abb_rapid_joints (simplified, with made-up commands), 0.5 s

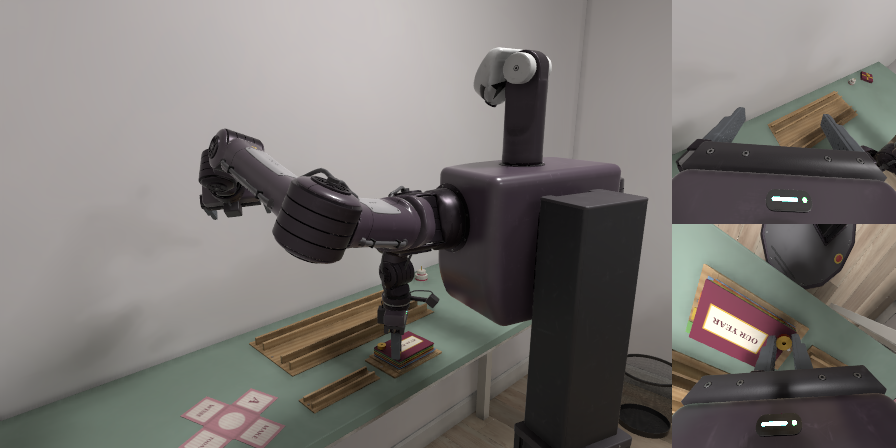R joints 85 -14 -106 91 -75 -5 140, 291 137 47, 0 0 -100, -82 58 0, 22. L joints 71 132 -55 120 -39 37 -82, 400 472 420, 78 -29 -56, -30 -95 8, 110. Torso joints 790. Base. Camera -638 647 648, 90 -35 -25, -37 -93 -3
T_ROB_R: MoveAbsJ [85.0,-14.0,-106.1,91.1,-75.1,-5.1,140.3], v10, fine, tool0;
T_ROB_R: g_MoveTo 21.7;
T_ROB_L: MoveAbsJ [70.6,131.8,-54.5,120.1,-38.7,36.5,-82.1], v10, fine, tool0;
T_ROB_L: g_MoveTo 110.0;
Set_torso [789.8];
Set_base [0.0,0.0,0.0];

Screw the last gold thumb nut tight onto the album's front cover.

T_ROB_R: MoveAbsJ [90.9,-16.2,-111.2,92.3,-68.5,-0.2,113.0], v50, fine, tool0;
T_ROB_R: g_MoveTo 36.7;
T_ROB_L: MoveAbsJ [70.7,131.8,-54.9,120.2,-38.6,36.3,-82.3], v10, fine, tool0;
Set_torso [792.1];
